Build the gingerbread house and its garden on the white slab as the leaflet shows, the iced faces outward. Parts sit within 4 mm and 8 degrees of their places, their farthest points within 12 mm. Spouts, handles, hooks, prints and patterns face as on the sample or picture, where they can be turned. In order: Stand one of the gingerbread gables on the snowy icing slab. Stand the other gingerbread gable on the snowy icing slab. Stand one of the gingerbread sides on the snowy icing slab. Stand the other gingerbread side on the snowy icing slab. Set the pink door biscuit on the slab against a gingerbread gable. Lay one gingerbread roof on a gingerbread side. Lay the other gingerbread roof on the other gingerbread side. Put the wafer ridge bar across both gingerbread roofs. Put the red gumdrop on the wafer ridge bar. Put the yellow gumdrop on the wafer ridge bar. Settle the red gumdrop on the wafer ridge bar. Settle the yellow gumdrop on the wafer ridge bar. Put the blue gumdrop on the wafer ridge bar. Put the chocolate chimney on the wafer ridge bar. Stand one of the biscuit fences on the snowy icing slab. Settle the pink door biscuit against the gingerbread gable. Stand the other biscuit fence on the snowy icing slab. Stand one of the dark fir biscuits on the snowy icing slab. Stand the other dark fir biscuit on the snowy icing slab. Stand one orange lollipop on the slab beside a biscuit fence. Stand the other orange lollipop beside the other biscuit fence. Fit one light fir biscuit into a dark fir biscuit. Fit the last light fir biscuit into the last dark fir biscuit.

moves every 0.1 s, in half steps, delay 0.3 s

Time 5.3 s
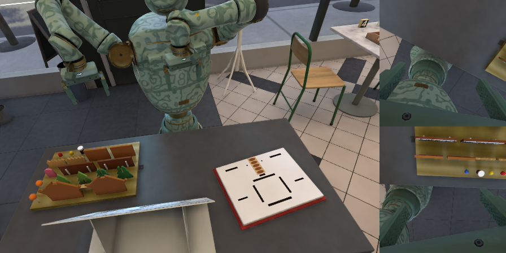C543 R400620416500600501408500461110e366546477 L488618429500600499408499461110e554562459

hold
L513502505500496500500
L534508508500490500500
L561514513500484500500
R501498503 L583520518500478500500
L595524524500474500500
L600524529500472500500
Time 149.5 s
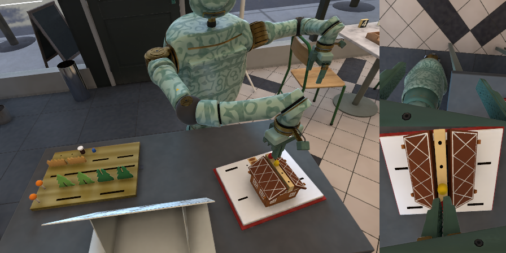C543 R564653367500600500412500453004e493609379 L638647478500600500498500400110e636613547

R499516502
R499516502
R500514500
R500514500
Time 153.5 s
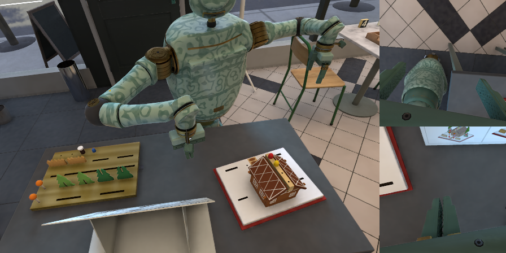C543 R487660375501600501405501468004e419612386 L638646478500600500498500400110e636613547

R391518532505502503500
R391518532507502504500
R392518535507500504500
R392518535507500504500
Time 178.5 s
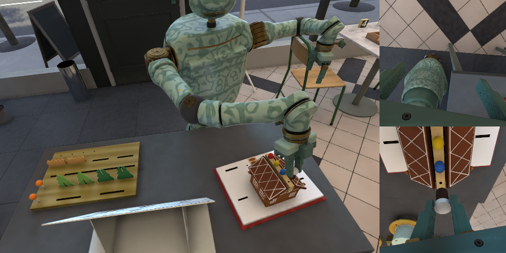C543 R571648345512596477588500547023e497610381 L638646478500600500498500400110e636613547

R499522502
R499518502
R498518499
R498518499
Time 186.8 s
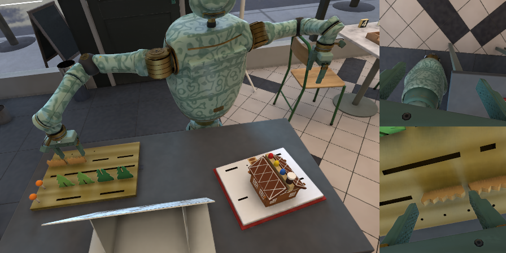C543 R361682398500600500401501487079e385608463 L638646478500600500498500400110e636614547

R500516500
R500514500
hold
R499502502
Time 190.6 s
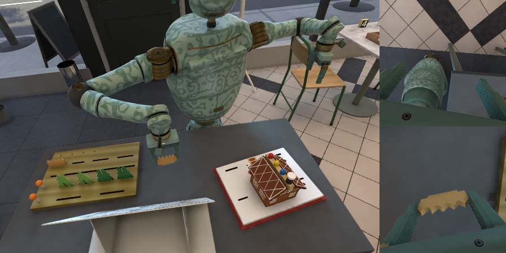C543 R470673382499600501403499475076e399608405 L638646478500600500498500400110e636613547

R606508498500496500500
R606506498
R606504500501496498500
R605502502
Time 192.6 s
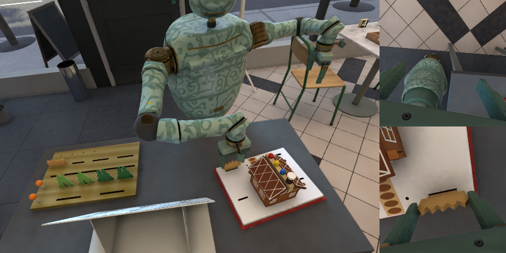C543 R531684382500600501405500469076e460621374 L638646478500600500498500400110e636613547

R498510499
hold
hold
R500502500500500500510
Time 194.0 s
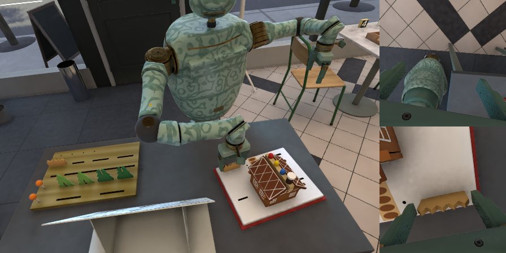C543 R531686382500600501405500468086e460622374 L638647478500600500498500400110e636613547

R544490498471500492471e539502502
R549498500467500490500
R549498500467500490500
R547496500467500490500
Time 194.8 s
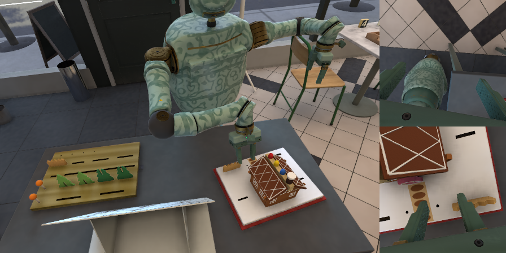C543 R546679382510594467405500469045e473619374 L638646478500600500498500400110e636613547

R540522484475500492500
R525530481
R511530483
R502518487498500499500
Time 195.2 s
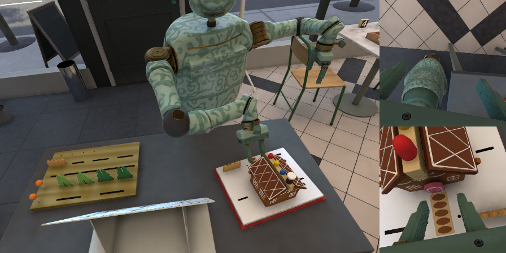C543 R555678381517584449405500469045e483621377 L638646478500600500498500400110e636613547

hold
hold
hold
R502504496
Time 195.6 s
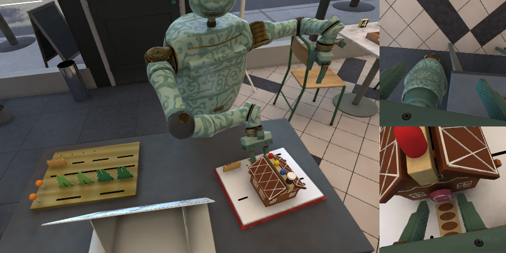C543 R560684377519579441405500469045e486625379 L638646478500600500498500400110e636613547

R503510490502500501500
R504512488
R503510490502498501500
R502506496
hold
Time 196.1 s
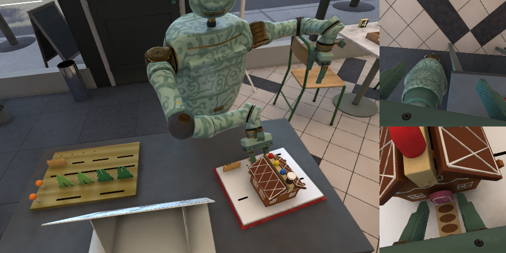C543 R561686376519579442405500469045e486626379 L638646478500600500498500400110e636613547

hold
R500500500500500500487
hold
hold
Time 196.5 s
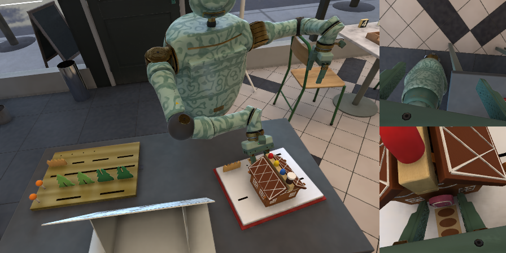C543 R561687375519579442405500468045e485626379 L638646478500600500498500400110e636613547

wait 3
R499502502
R499506502
R499510502
R499512502
R500512500
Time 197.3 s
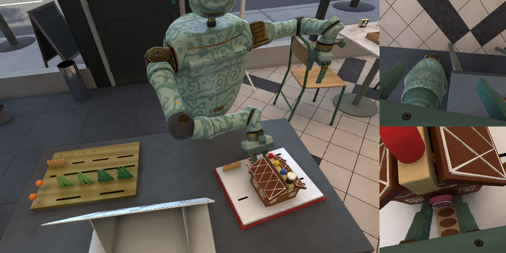C543 R561687375519579442405500468033e486626379 L638646478500600500498500400110e636613547

hold
R499508502
hold
R499506502502500501511
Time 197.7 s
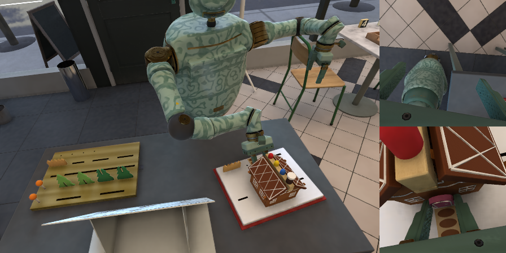C543 R561688375520579442405500468034e486627380 L638646478500600500498500400110e636613547

R499504502
hold
R498496499
hold
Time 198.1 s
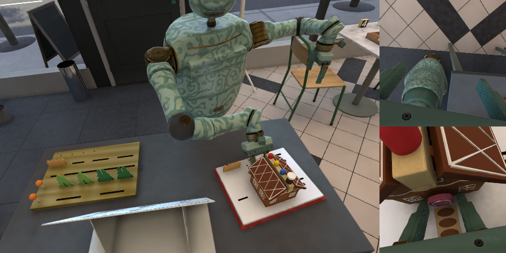C543 R561689375519579442405499468045e486627380 L638646478500600500498500400110e636613547

hold
hold
R495482513
R491464527
R491450531
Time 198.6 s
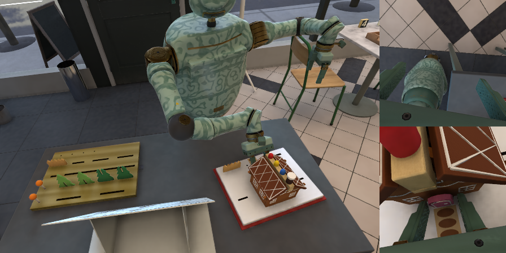C543 R561689375519579442405500468045e486627380 L638646478500600500498500400110e636613547

R487444525
R461450511505500503500
R428462495512500504500
R404480485513502505500e407472475
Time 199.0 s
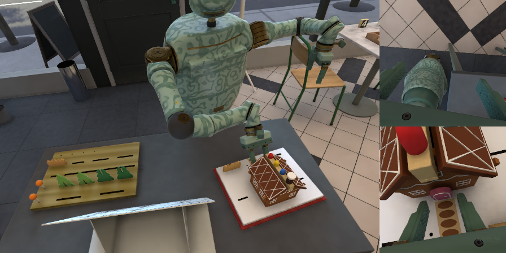C543 R560684378519579442405500468045e486624379 L638646478500600500498500400110e636613547

R392492483515502506500
R388498485517500506500
R388496485517500506500
R386496486517500506500
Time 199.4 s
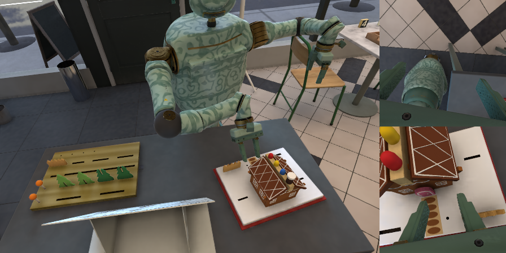C543 R546674379518583447405500468045e473618374 L638646478500600500498500400110e636613547

R386494486517500506500
R387492489517502506500
R388490490517502506500
R386490491517500506500
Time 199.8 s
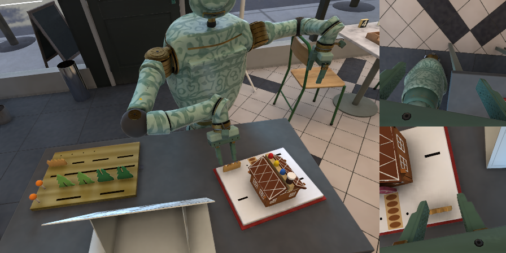C543 R526673377515589457405500468045e447615375 L638646478500600500498500400110e636613547

R385490493516500508500
R386490495516500508500
R387488496517500506500
R386488498517500506500
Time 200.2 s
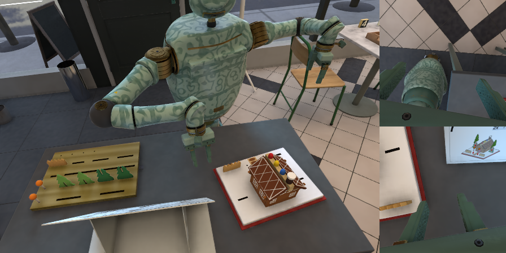C543 R499671374511595469405501468045e421611384 L638646478500600500498500400110e636613547

R387490501517502506540
R386492502517502506540
R385492504515500506540
R386492507513500505511
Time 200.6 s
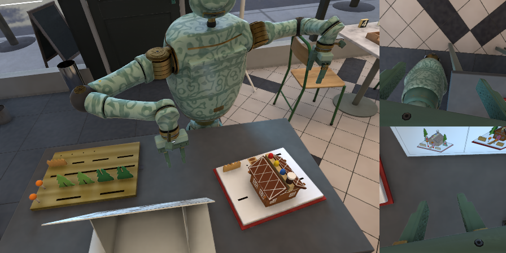C543 R475668373507598481405500468045e401607402 L638646478500600500498500400110e636613547

R386494507511502505500e465496581
R388494508511504505500
R389496511509504505500
R387498514507504504500
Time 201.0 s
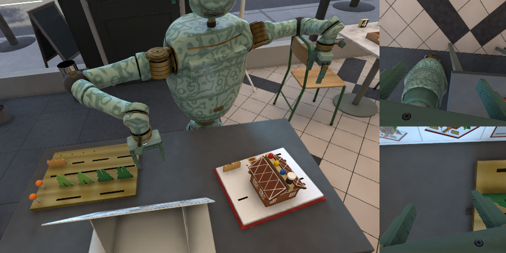C543 R451667374504600492405501468086e390603420 L638646478500600500498500400110e636613547

R389500515505506503500e487500570
R391502516504506502500e491504561
R390504518504506502500e494504560
R391506520501506503500e498504553
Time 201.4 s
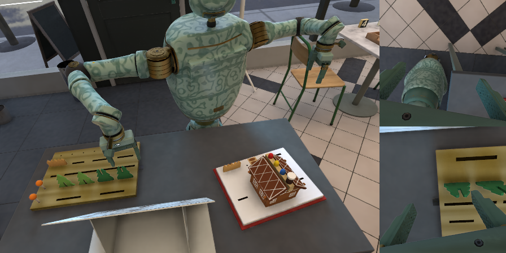C543 R426666376501600498404501471086e385602437 L638646478500600500498500400110e636613547

R392506521501506503500e500508545
R394506522501506503500e500508540
R393510524499506502500e501512534
R393510524500506500500e502512523
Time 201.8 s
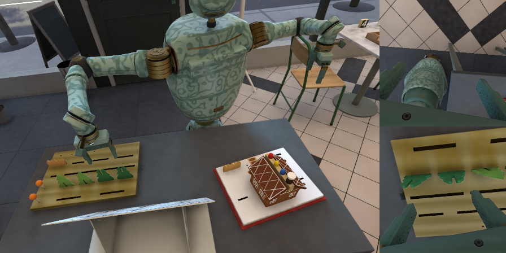C543 R403667380501600500403501475086e384603449 L638647478500600500498500400110e636614547

R392510526500506500500e502514514
R392510526499506502500e501516507
R394510527501506503500e501514503
R393510528501506503500e500516491
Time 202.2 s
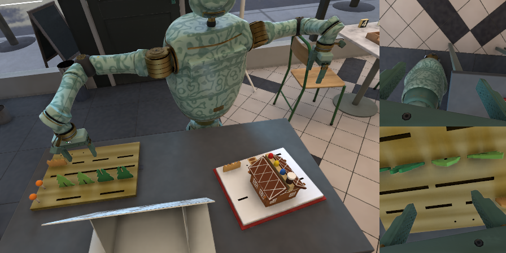C543 R380669385501600501402501479086e384606457 L638646478500600500498500400110e636613547

R396512528499506502500e498518481
R404522525499506502500e498522472
R418530521499506502500
R447536511
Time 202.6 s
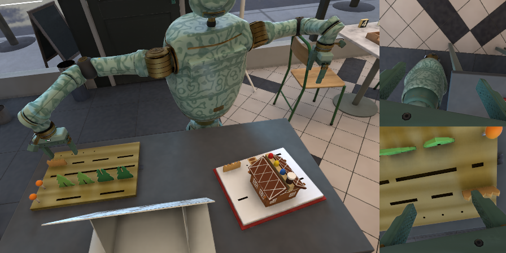C543 R356671391501600501401501483086e384609457 L638646478500600500498500400110e636613547

R476536503
R494524499501500503500
hold
hold
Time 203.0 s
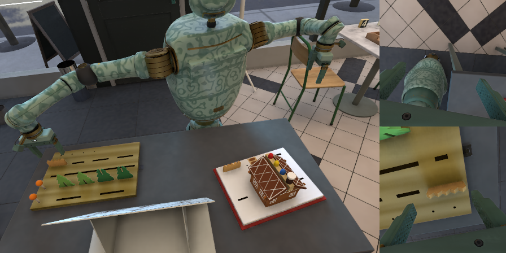C543 R339677396502600500401502487086e384614451 L638646478500600500498500400110e636613547

hold
hold
hold
hold
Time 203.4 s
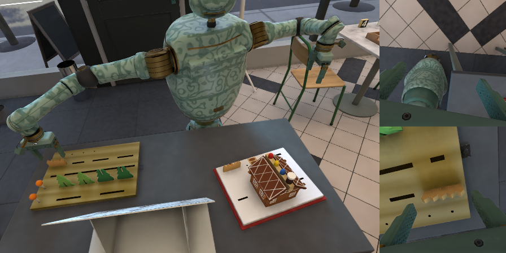C543 R339680396500600501401501487086e385615450 L638646478500600500498500400110e636613547

R501500498
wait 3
R500514500
R500530500
R500536500
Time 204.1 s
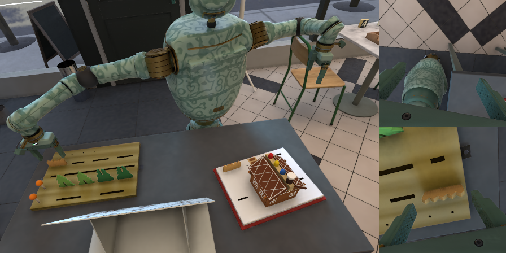C543 R339680395500600501401500487086e385615450 L638646478500600500498500400110e636613547

R499534502
R499522502
hold
hold
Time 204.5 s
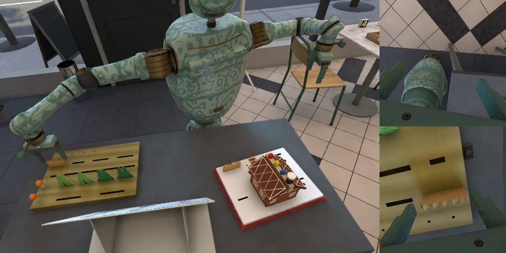C543 R339685395500600501401501487086e385617449 L638646478500600500498500400110e636613547

R500498500499500502488
hold
R502500501500500500500
hold
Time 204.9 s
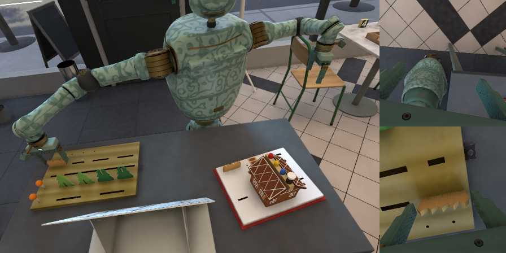C543 R339688395500600501401500487086e385618448 L638646478500600500498500400110e636613547

hold
hold
R500484500
R500466500
R502452501
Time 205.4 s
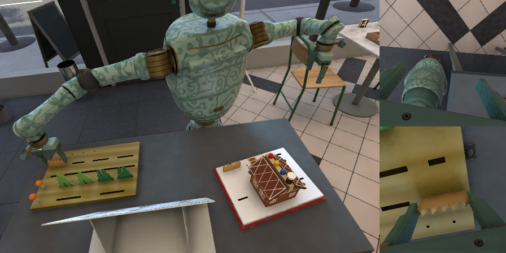C543 R339688395500600500401500487076e385618449 L638646478500600500498500400110e636613547

R509446500e497482514
R544454493e497484528
R579468486500498500500
R600480484
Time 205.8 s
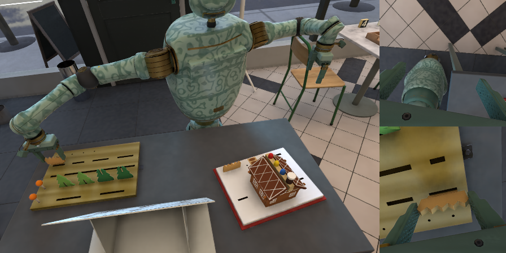C543 R339682395500600500401500487076e385615450 L638646478500600500498500400110e636613547

R608486483
R608488483499498497500e502484523
R609488484499496497500e501488512
R612490483e500488500
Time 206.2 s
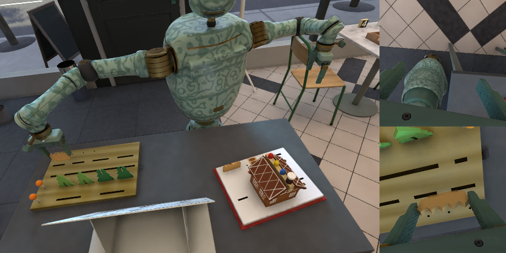C543 R350675393499600500401499486076e384611458 L638646478500600500498500400110e636613547

R612490483501498498500e499484493
R611490485501498498500e497482483
R608490486499496497500e498484474
R610492487e498486470
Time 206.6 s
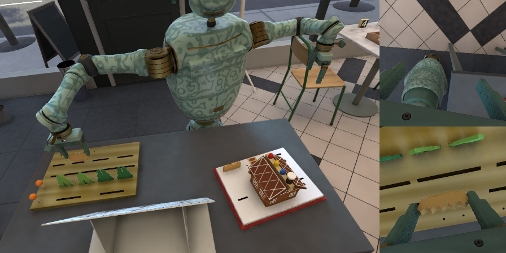C543 R376672390499600500401499484076e385607461 L638646478500600500498500400110e636613547

R612492488501498498500e498490461
R612492488501498498500e499490450
R611496489501498498500e500492439
R612498492499496497500e503494432
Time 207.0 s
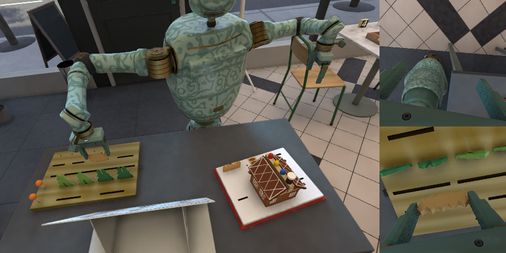C543 R400670387499600500402499482076e384604457 L638646478500600500498500400110e636613547

R612498492e506498427
R611500494501498498500e514508415
R611502494501498498500
R610502496501496498500
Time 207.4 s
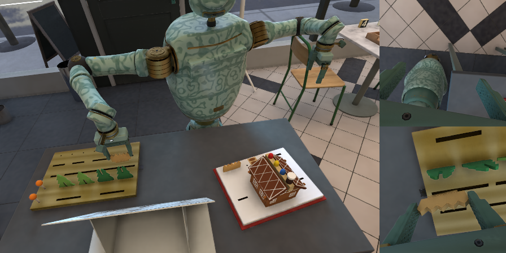C543 R423669385499600500402499480076e384602444 L638646478500600500498500400110e636613547

R611502498
R610502500
R610502500499498497500
R608502504
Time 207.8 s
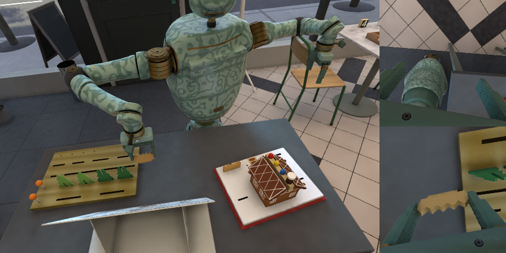C543 R447669383499600500402499478076e389603424 L638646478500600500498500400110e636613547

R610502505500496500500
R612502506e593512406
R609502506501498498500
R608500508499498497500
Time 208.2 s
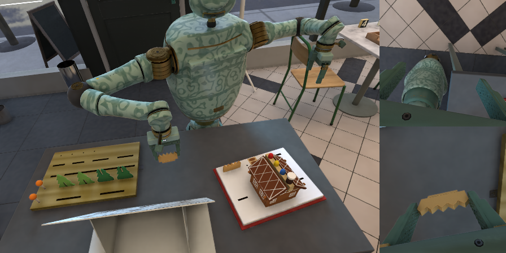C543 R471670384500600500403500477076e401607402 L638646478500600500498500400110e636613547

R609500511
R609500511499496497500
R609500511
R608500513500498500500
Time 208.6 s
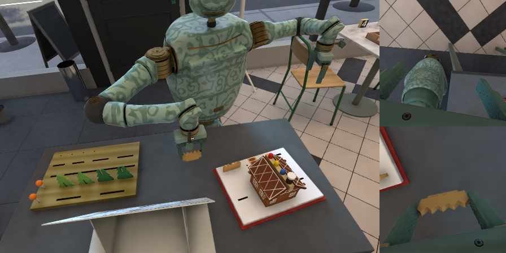C543 R494670385499600501403500475076e423610383 L638646478500600500498500400110e636613547

R607498514500498500500
R609500515
R609500515501498498500
R609500515499496497500
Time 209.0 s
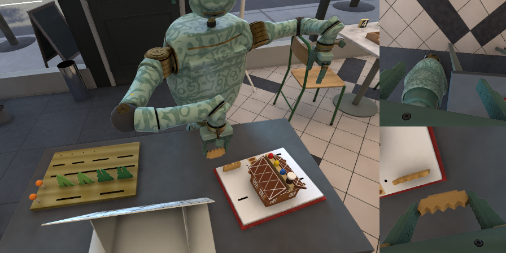C543 R518671388499600501404499473076e447611374 L638646478500600500498500400110e636613547

R607502514499496497500
R606502516e601512522
R606504516501498498500
R608504517
